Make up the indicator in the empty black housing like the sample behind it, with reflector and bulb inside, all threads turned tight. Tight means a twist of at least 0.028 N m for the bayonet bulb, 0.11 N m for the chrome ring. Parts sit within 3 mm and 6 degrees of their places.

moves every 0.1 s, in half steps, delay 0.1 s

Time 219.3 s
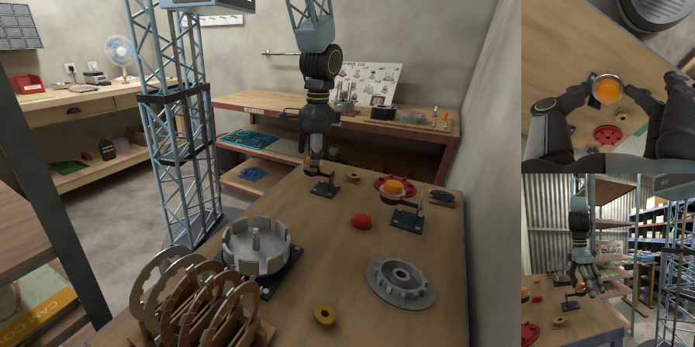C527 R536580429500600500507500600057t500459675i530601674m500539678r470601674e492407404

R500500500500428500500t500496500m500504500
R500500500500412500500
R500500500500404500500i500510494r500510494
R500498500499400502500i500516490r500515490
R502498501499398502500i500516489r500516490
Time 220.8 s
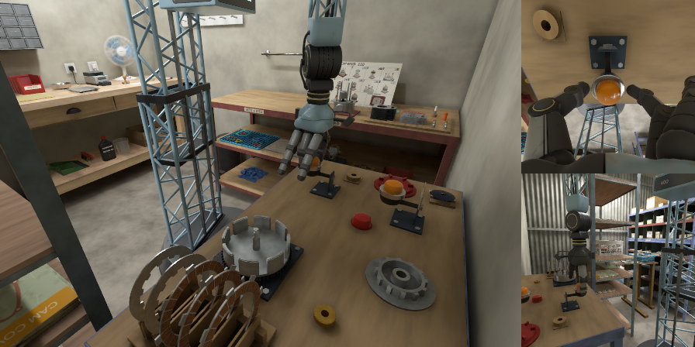C527 R536581429500600500449500414065t500455675i530624657m500543678r470623658e529396430

R498500499500392500500
R500500500500392500500r500502498
R502500501500394500500
R502500501500394500500
R498500499500392500500
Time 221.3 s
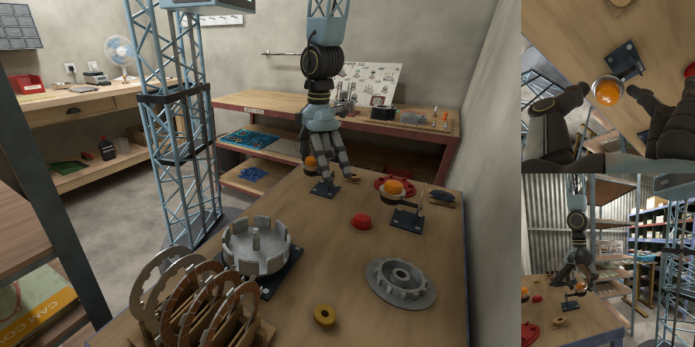C527 R537581429500600500543500410065t500455675i530624657m500543678r470623659e532396432

R498500499500392500500
R500500500500392500500
R500500500500392500500
R500500500499392502500
R500500500499392502500
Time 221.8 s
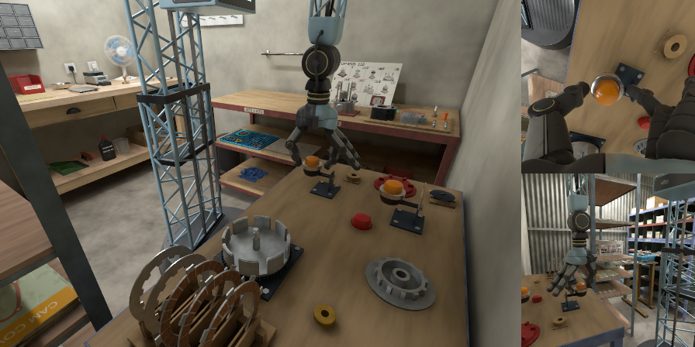C527 R536581429500600500599500487065t500455675i530624657m500543678r470623659e533396434

R501500503500392500500
R500498500500394500500
R498498499500394500500
R500500500500392500500
R501500503500392500500
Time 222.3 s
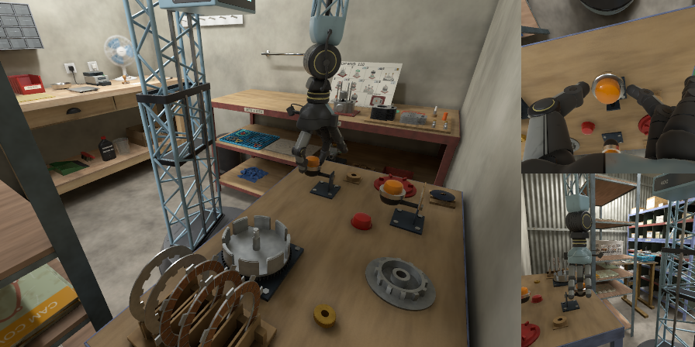C527 R536580429500600500566500575065t500455675i530624657m500543678r470623659e536396437

R500500500500392500500
R500500500500392500500
R500500500498392499500
R502500501498392499500
R501498503499392502500
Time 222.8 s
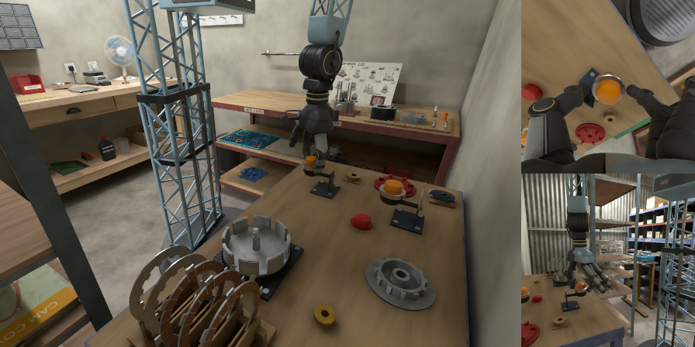C527 R536581429501600500474500596065t500455675i530624657m500543678r470623659e544397446

R500500500499396502500
R499500497500400500500
R500500500498402499500
R501500503498404499500
R500500500500410500500
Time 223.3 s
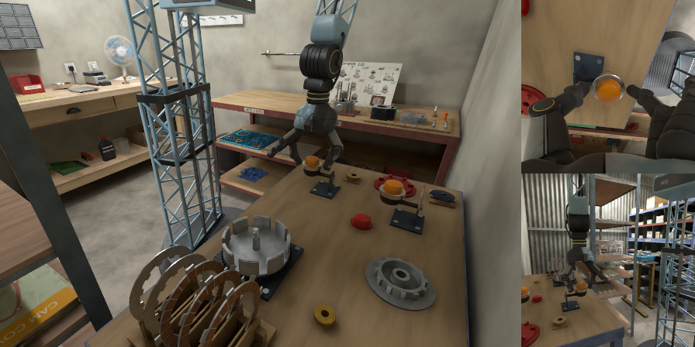C527 R536581429500600500407500537065t500455675i530624657m500543678r470623659e558404465

R500500500500424500500
R498500499500444500500
R500500500498470499500
hold
hold
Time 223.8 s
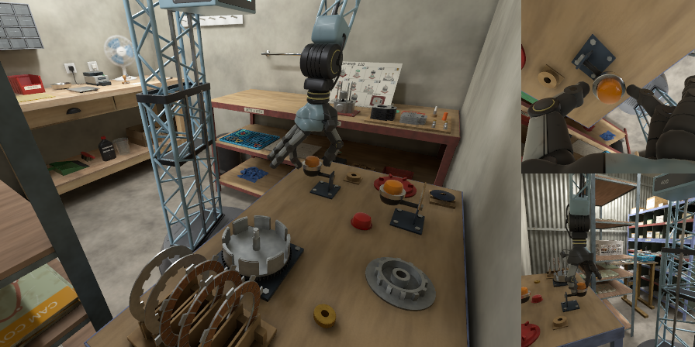C527 R536580429500600500401501486065t500455675i530624657m500543678r470623659e563409475

hold
hold
R500500500500504500500t500502500m500498500r500502498
R500500500500506500500t500506500m500494500
R500500500500512500500t500509500m500491500
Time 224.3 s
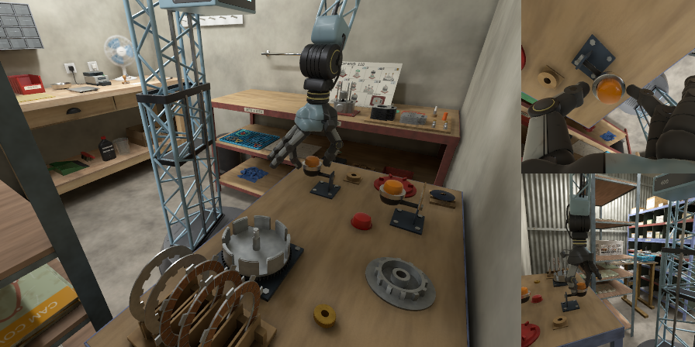C527 R536581429500600500401500488064t500456675i530624657m500543678r470622659e563409475

R500500500500520500500t500506500m500494500
R500500500500538500500t500501500i500499501r500502498
R500500500500558500500t500505499i500494505m500490498r500499501
R500500500500578500500t500509498i500493506m500483496r500495504
R500500500500588500500t500510498i500492506r500492506
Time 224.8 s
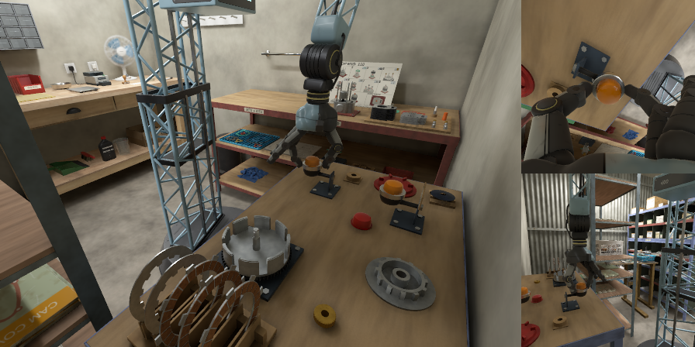C527 R536581429500600500402500522055t500460676i530621660m500538678r470620661e561407471

R500500500500594500500t500512498i500492506m500481496r500491507
R500498500501596498500i500492506r500492506
R500498500501600498500i500492505r500492505
R500500500502604501500i500492505r500496503
R500500500502608501500i500492505r500497502e438476415
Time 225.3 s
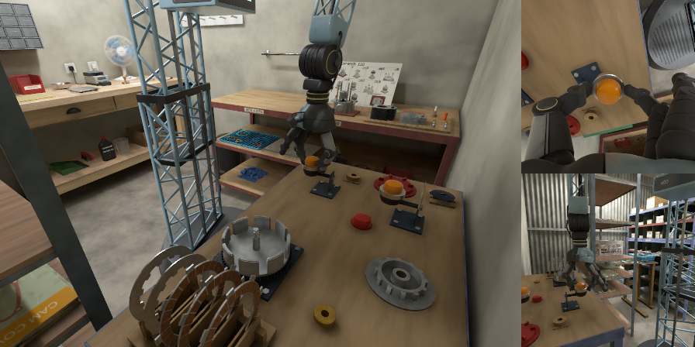C527 R536581429501600499454501589053t500461676i530609669m500537678r470608670e553401457

R500500500501608498500i500492505r500496502e439480423
R500500500501608498500i500492505r500499501
R500500500500608500500i500493504r500499500
R500500500500608500500r500498501
R500500500500608500500i500498501r500498501
